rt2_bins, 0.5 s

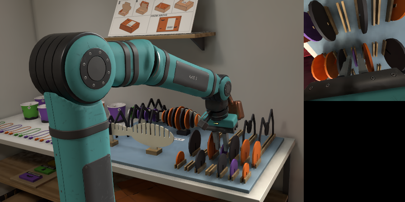R 632 -31 67, 26 1 -97, -3 100 0, 18. Camera -346 -433 475, 80 56 -22, 56 -83 -6

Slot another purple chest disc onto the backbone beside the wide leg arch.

0 128 128 128 128 127 128 254
